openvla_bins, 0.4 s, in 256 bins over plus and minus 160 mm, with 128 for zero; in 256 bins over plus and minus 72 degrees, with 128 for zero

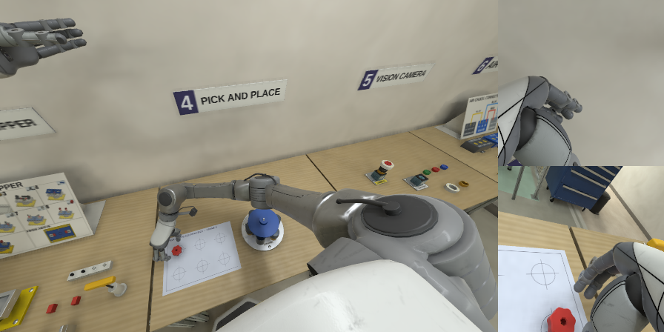R -305 326 664, 0 71 71, -41 65 -64, 53, tips 13 17 134, 26 85 135, 7 86 135, -11 43 71. L -380 -277 340, 90 -37 24, 43 63 -64, 104, tips 9 10 133, 25 -112 135, 7 -113 135, -11 -113 131. Camera 761, 0 -70 -71

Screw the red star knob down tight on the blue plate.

128 135 135 128 128 128 115 128 131 128 128 127 128 128 127 128 128 128 128 128 128 128 128 128 128 255 128 128 128 128 128 128 128 128 128 128 128 128
